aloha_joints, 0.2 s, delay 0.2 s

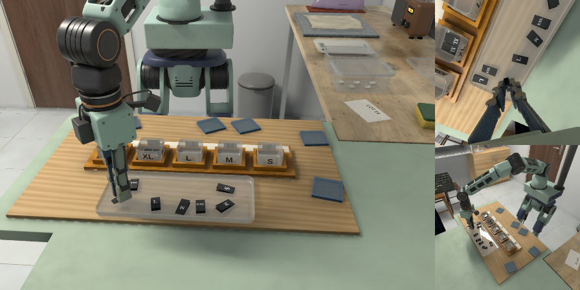R joints -12 66 -37 63 39 62 26, 667 -64 49, 0 1 -100, 78 63 0, 11. Torso joints 394. Base. Camera 1174 122 492, -83 0 -56, 0 100 0
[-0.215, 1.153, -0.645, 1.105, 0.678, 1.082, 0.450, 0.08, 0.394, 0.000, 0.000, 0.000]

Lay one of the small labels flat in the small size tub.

[-0.289, 0.996, -0.614, 1.274, 0.698, 1.082, 0.247, 0.06, 0.394, 0.000, 0.000, 0.000]
